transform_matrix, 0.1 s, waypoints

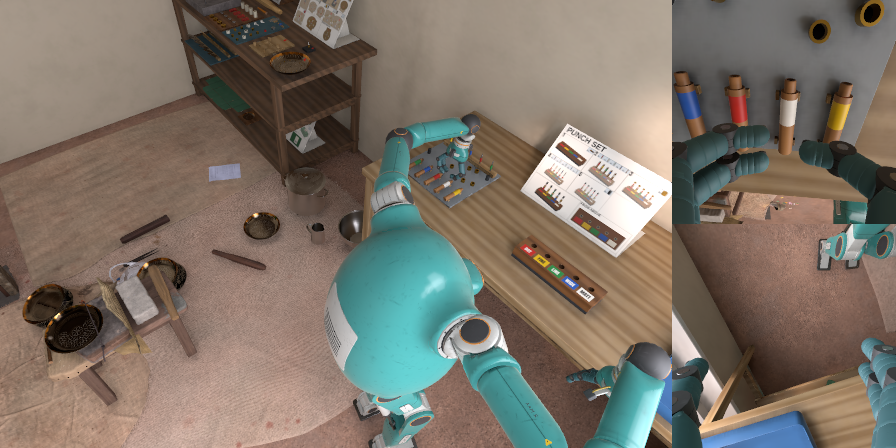R 278 -403 238, 0 0 -100, 0 100 0, 126, tips 0 -75 146, 12 74 147, -12 74 147. L 431 560 69, -20 -2 -98, 32 -95 -4, 22, tips 0 20 129, 12 -19 130, -12 -19 130. Base. Camera -410 -584 1306, 21 63 -75, 95 -31 0
right matrix: -1.000 0.002 -0.001 0.278 0.002 1.000 0.003 -0.403 0.001 0.003 -1.000 0.238; gripper: 0.126; thumb: 0.000 -0.075 0.146; index: 0.012 0.074 0.147; middle: -0.012 0.074 0.147
left matrix: 0.927 0.316 -0.201 0.431 0.318 -0.948 -0.022 0.560 -0.198 -0.044 -0.979 0.069; gripper: 0.022; thumb: 0.000 0.020 0.129; index: 0.012 -0.019 0.130; middle: -0.012 -0.019 0.130
base: 0.000 0.000 0.000

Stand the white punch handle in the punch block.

right matrix: -1.000 0.002 -0.001 0.277 0.002 1.000 0.002 -0.402 0.001 0.002 -1.000 0.239
left matrix: 0.928 0.316 -0.196 0.433 0.318 -0.948 -0.020 0.560 -0.192 -0.044 -0.980 0.056; index: 0.012 -0.019 0.131; middle: -0.012 -0.019 0.131
